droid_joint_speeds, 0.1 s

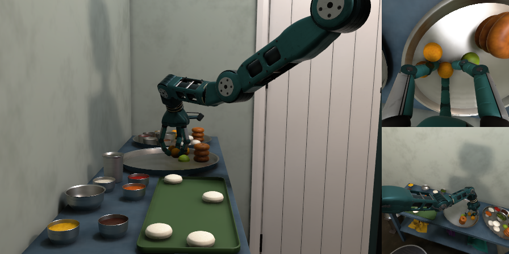R joints 38 51 44 -35 -75 -117, 501 -413 26, 0 0 -100, 15 99 0, 30, tips 0 -23 152, 20 12 152, -20 12 152. Torso joints 602. Base. Camera 343 953 323, 8 -99 -15, -100 -8 1

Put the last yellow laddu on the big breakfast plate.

[0.00, 0.01, 0.01, 0.00, -0.01, -0.01, 0.90, 0.000, -0.018, 0.008, 0.028, 0.019, 0.014, -0.030, 0.017, 0.014, 0.000, 0.000, 0.000, 0.00]
